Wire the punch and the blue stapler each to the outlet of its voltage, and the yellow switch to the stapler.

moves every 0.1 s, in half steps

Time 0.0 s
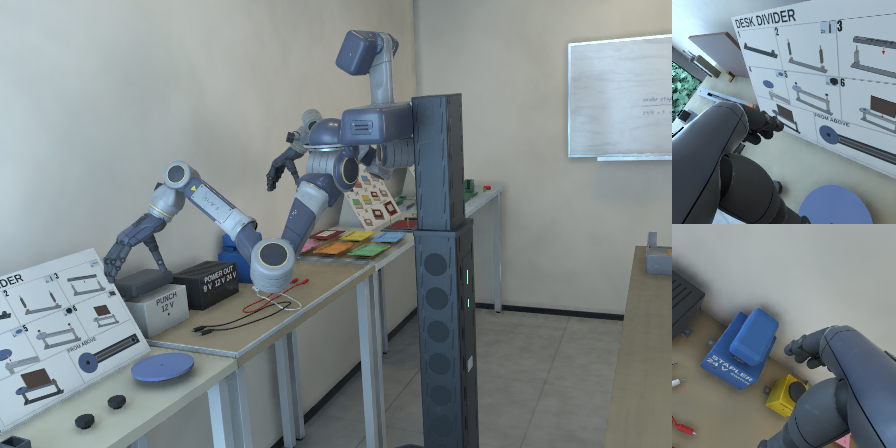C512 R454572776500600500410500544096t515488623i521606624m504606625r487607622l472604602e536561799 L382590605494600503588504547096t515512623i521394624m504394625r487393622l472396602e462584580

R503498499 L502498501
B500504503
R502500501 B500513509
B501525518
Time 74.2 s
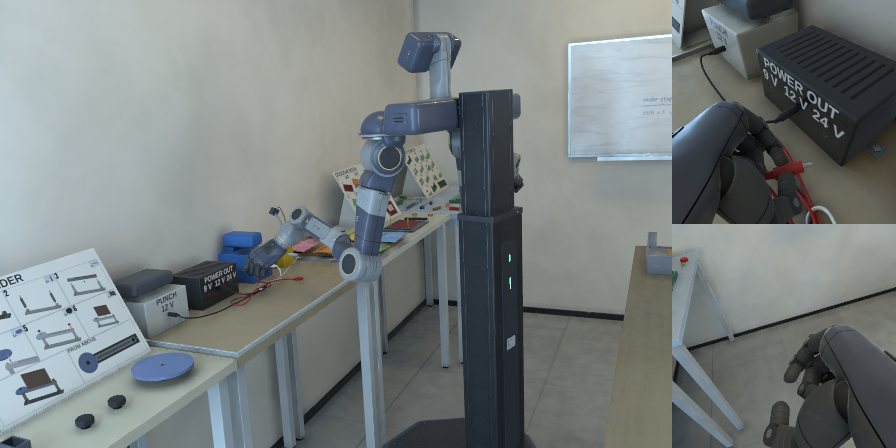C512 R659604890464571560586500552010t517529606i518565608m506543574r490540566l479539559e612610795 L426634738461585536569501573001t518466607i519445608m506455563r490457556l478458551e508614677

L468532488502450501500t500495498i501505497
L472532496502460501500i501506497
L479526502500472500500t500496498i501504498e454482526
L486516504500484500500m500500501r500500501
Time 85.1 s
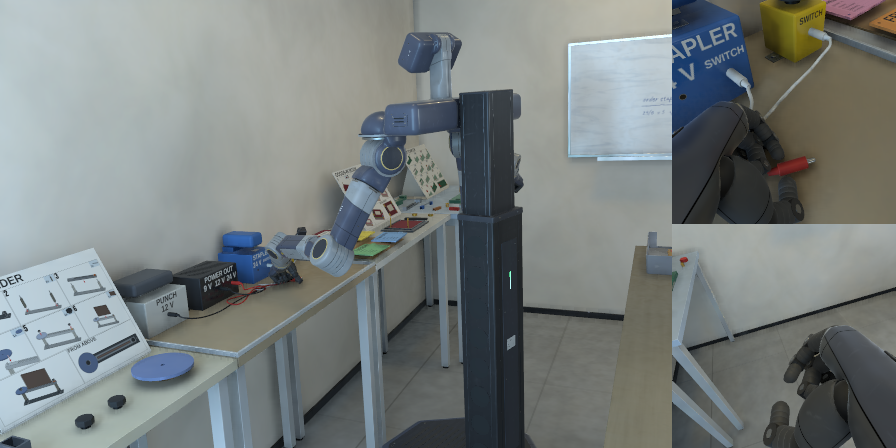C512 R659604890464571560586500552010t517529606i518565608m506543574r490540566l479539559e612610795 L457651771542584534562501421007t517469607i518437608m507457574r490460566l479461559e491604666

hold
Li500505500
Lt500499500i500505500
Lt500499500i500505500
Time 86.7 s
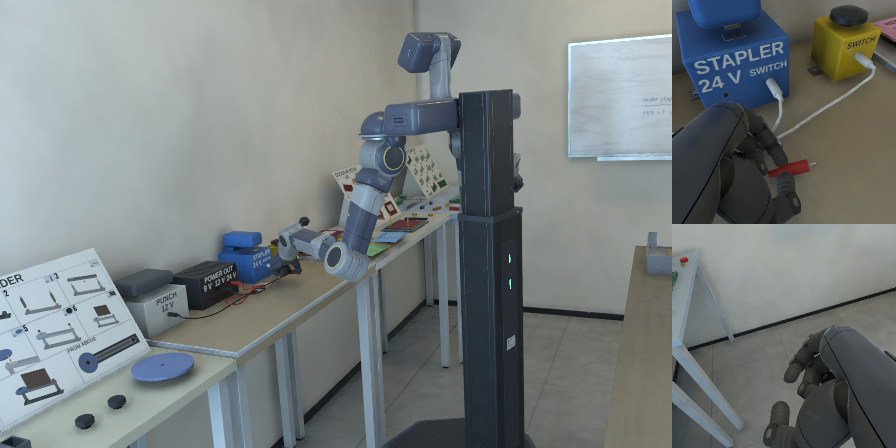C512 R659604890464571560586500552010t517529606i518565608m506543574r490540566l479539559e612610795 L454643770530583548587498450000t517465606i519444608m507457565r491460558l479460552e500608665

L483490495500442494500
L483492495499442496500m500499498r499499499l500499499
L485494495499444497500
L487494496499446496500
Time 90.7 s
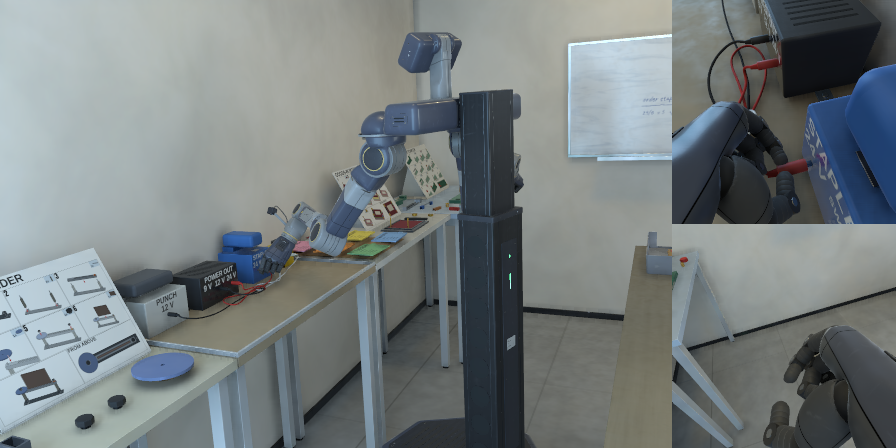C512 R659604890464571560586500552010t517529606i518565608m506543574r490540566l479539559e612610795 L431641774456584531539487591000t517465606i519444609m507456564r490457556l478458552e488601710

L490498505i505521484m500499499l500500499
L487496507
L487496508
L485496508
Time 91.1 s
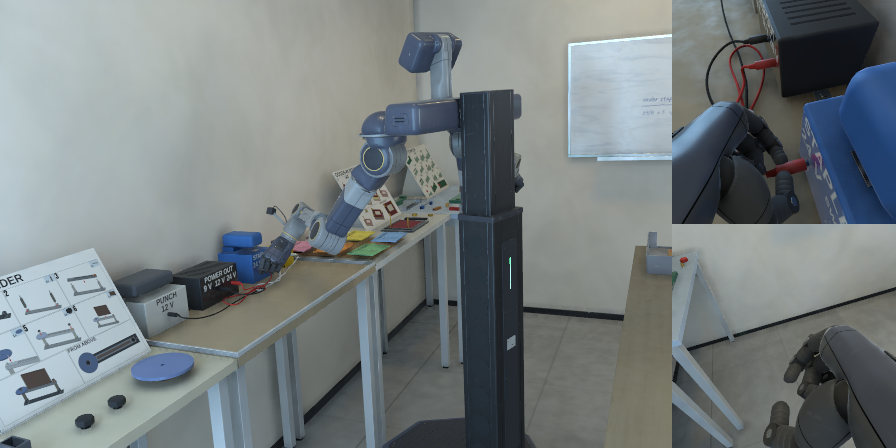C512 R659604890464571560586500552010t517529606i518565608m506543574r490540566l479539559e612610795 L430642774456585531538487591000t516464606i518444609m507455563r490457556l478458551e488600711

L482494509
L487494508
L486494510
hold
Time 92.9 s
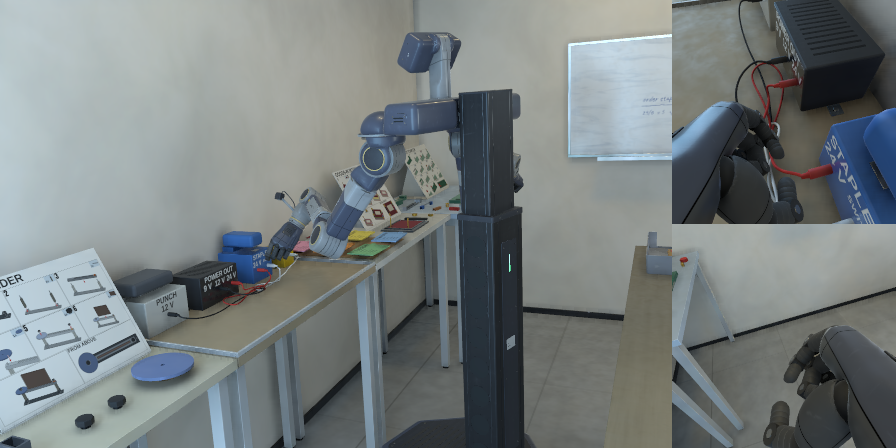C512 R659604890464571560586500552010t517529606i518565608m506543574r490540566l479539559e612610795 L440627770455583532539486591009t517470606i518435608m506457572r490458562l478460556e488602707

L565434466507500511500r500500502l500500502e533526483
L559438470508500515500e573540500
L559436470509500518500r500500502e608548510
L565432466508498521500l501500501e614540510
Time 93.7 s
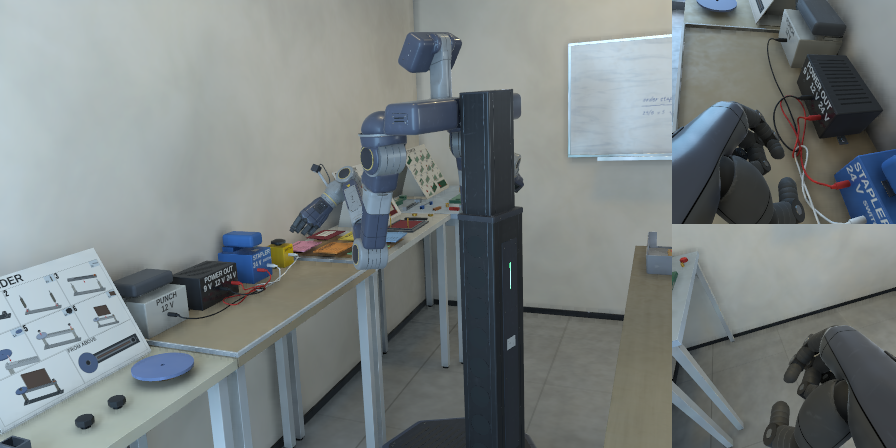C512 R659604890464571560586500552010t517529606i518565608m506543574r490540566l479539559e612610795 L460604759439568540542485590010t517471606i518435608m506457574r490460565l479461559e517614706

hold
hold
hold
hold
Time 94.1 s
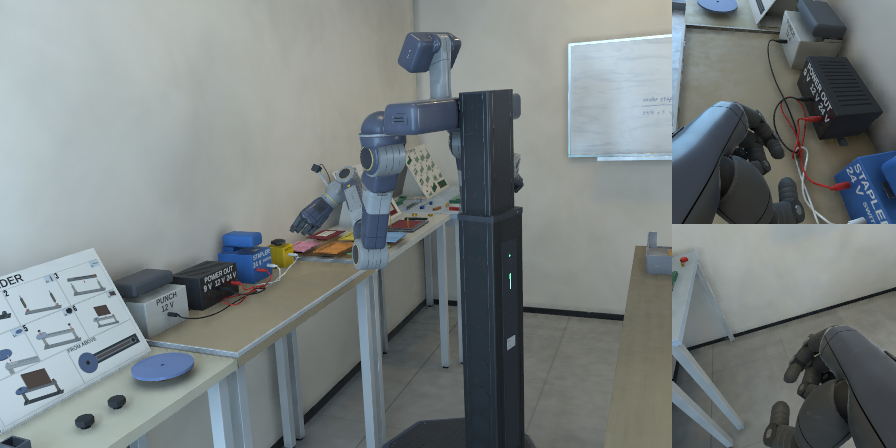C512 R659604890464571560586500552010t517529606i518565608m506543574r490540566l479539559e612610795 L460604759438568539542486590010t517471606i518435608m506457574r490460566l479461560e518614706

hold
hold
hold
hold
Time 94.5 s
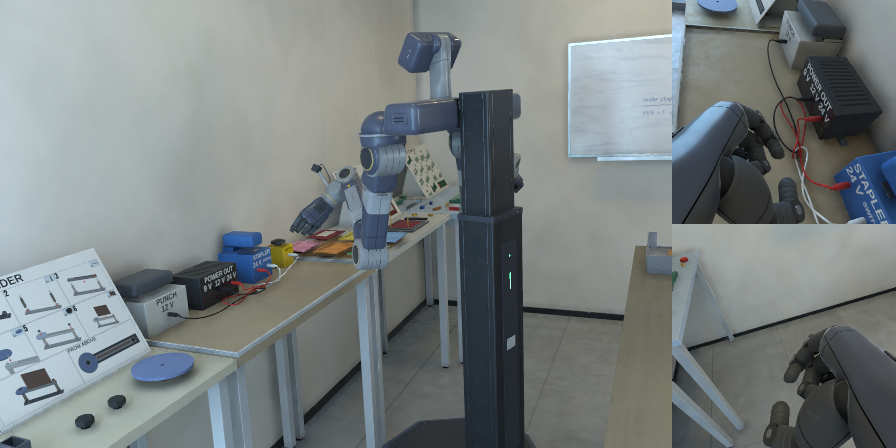C512 R659604890464571560586500552010t517529606i518565608m506543574r490540566l479539559e612610795 L460604759438568539542486590010t517471606i518435608m506457574r490460566l479461560e518614706

done
